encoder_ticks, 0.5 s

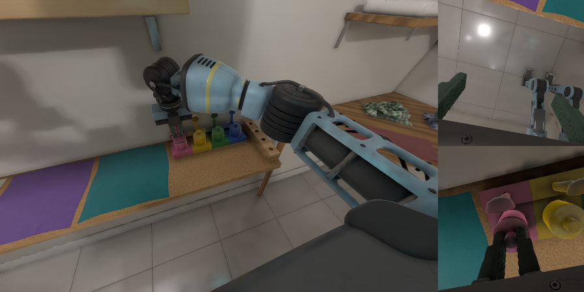R joints 123 5 -82 57 -99 92 -127, 652 -27 94, 11 1 -99, -2 -100 -1, 15. L joints 29 113 30 128 122 -94 46, 354 352 240, 0 0 -100, 0 -100 0, 110. Torso joints 289. Base. Head -20 46. Camera 225 -28 441, 65 -24 -72, -35 -94 0
3453,2104,1110,2699,916,3090,599,15,2378,3329,2387,3502,3438,984,2571,110,289,0,0,2048,1818,2570

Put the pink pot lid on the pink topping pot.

3441,2104,1104,2698,910,3078,599,0,2377,3330,2387,3502,3438,984,2570,110,289,0,0,2048,1818,2570
